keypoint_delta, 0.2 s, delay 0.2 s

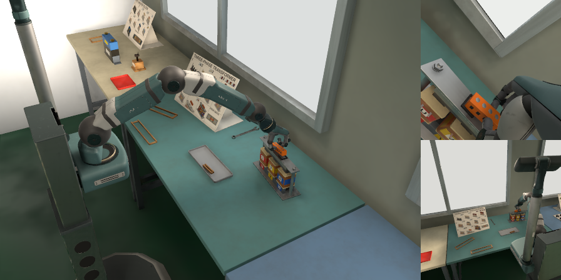R 284 984 1281, 6 99 -15, 92 0 39, 9, tips 18 30 106, 18 63 108, 7 44 64. Base. Camera 1994, 0 59 81, 100 1 0

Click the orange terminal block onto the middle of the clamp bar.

R501507499507501503491501497t500506498i501495498m500500500 B500500500
